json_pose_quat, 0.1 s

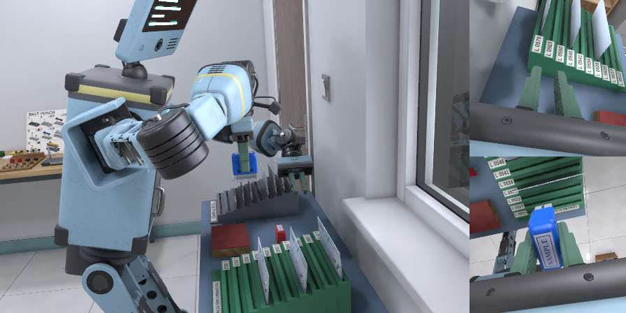R 322 -270 370, 1 2 -100, -1 -100 -2, 26. L 503 2 188, -1 -85 -53, -100 0 2, 18. Base. Camera 260 -1280 681, 4 96 -27, 99 -6 -8
{"right": {"position": [0.322, -0.270, 0.370], "rotation": [0.008, -1.000, 0.004, -0.003], "gripper": 0.026}, "left": {"position": [0.503, 0.002, 0.188], "rotation": [0.351, 0.620, -0.616, 0.338], "gripper": 0.018}, "base": [0.000, 0.000, 0.000]}

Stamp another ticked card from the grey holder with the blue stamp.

{"right": {"position": [0.321, -0.269, 0.370], "gripper": 0.000}, "left": {"position": [0.493, 0.054, 0.188], "rotation": [0.365, 0.610, -0.608, 0.354]}}
